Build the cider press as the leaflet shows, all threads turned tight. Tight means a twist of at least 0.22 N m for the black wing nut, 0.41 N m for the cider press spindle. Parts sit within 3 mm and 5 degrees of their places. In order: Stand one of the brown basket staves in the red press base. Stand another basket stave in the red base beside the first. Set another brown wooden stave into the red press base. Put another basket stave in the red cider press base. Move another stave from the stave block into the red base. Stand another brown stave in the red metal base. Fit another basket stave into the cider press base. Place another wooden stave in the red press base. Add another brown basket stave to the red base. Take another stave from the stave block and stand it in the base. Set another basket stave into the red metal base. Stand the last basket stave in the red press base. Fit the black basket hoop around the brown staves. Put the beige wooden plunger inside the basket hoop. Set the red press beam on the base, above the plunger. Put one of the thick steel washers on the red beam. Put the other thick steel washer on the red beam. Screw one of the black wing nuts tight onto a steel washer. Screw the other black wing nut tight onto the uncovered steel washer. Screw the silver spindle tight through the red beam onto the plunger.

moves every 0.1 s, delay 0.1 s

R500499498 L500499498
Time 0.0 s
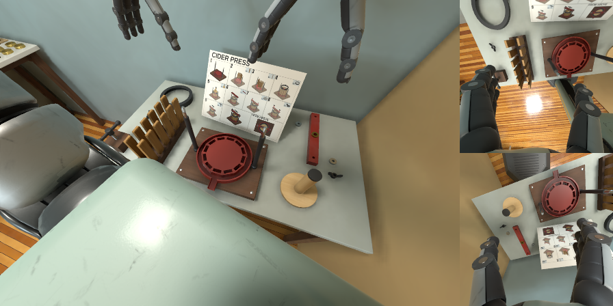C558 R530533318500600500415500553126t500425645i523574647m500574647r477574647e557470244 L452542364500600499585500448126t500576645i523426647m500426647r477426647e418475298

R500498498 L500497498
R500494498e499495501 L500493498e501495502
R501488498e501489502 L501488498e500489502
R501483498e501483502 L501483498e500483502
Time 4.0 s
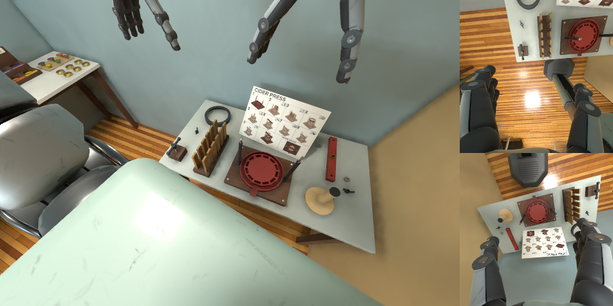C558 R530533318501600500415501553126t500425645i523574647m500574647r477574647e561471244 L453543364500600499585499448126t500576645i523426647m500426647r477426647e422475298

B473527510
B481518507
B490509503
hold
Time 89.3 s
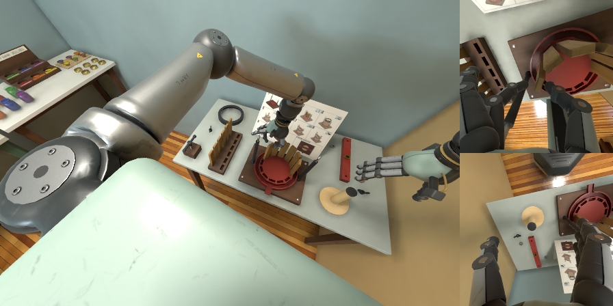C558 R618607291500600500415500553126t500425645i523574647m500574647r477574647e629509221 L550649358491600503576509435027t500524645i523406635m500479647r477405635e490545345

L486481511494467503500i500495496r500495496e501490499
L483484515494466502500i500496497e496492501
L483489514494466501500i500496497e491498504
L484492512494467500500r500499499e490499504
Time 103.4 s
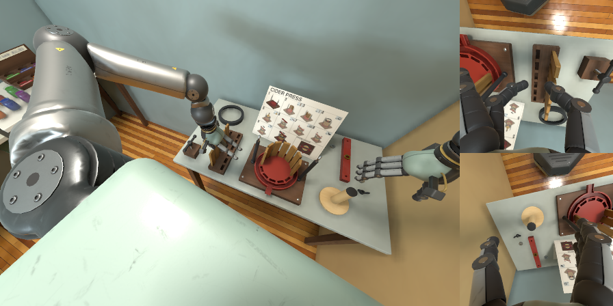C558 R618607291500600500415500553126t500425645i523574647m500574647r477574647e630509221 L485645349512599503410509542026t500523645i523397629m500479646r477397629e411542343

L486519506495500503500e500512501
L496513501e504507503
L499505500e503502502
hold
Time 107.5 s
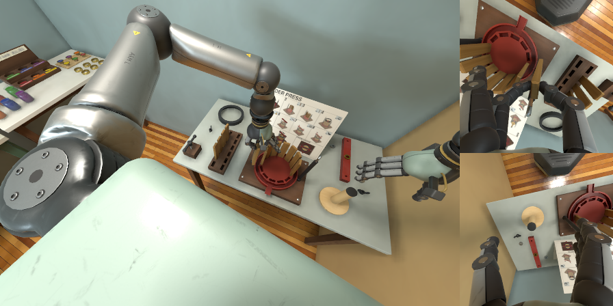C558 R618607291500600500415500553126t500425645i523574647m500574647r477574647e629509221 L534635341508600499400508501005t500511644i523414642m500489646r477417643e456537353

L525524495501492499500e529517497
L508521498501496499500e512516499
L499513499r500504502
L497506500
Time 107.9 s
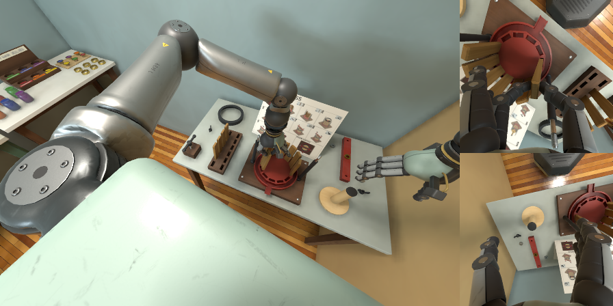C558 R618607291500600500415500553126t500425645i523574647m500574647r477574647e628509221 L544644339508600501401508492005t500511644i523414642m500489646r477417643e470543352

hold
hold
hold
hold
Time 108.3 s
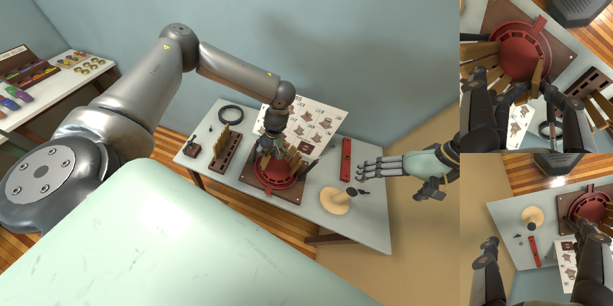C558 R618607291500600500415500553126t500425645i523574647m500574647r477574647e629509221 L544645339509600501401509492005t500511644i523414642m500489646r477421645e471544352

hold
L497499500500499500500
hold
L498499499500500500500
hold
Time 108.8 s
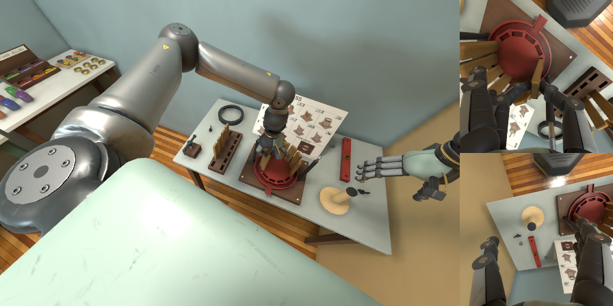C558 R618607291500600500415500553126t500425645i523574647m500574647r477574647e629509221 L543645339509600501401509491005t500511644i523414642m500489646r477421645e470544352

hold
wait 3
L498501500500500499500
L497504500500501497500
L497504501
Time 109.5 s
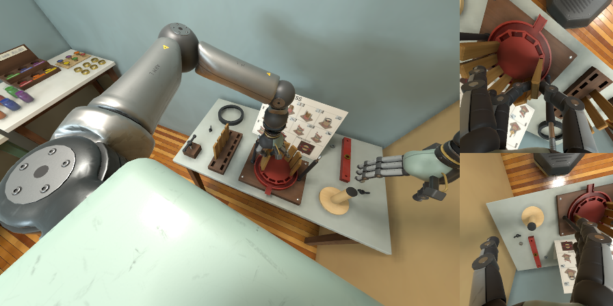C558 R618607291500600500415500553126t500425645i523574647m500574647r477574647e629509221 L543645339509600501401509491005t500511644i523414642m500489646r477421645e470545352

L497503501
hold
hold
hold
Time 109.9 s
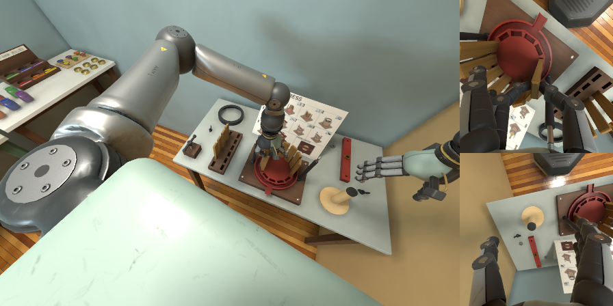C558 R618607291500600500415500553126t500425645i523574647m500574647r477574647e629509221 L543647340511599501401511492005t500511644i523414642m500489646r477421645e468546353

L498502499
L498506499
L498507499
L499507500
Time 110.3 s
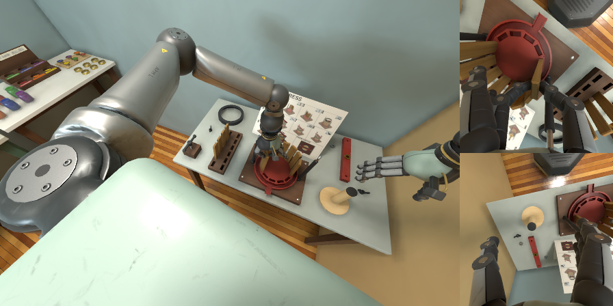C558 R618607291500600500415500553126t500425645i523574647m500574647r477574647e629509221 L542649340511599500401511492005t500511644i523414642m500489646r477421645e468547353

L499509500
L499511499
L498511499501500500500
L498510499
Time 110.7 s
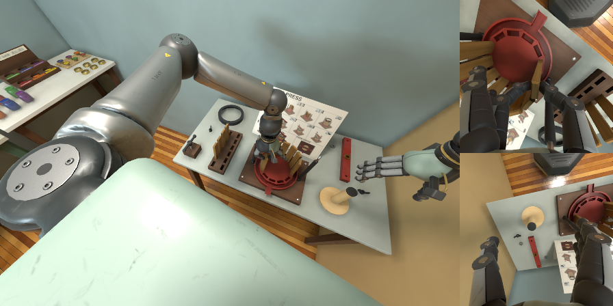C558 R618607291500600500415500553126t500425645i523574647m500574647r477574647e629509221 L542653340511599501401511492005t500511644i523414642m500489646r477421645e469549352

hold
L499502500
hold
hold
